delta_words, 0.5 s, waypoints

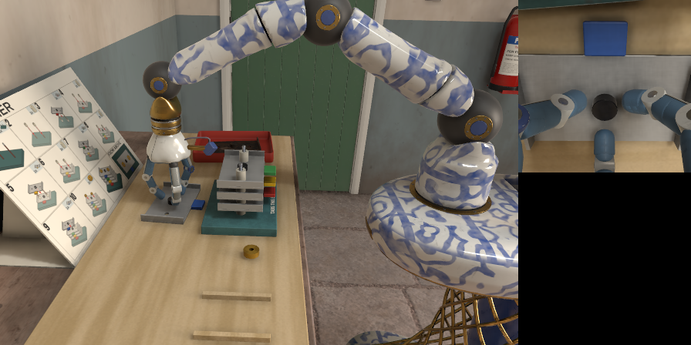R -184 448 777, 0 100 0, -59 0 -81, 33, tips 0 -25 146, 21 12 146, -21 12 146. Base. Camera 487, 1 45 89, 100 -2 0

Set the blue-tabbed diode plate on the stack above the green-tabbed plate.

R down 9 close 15t500508500i493496500m507496500 B501500501
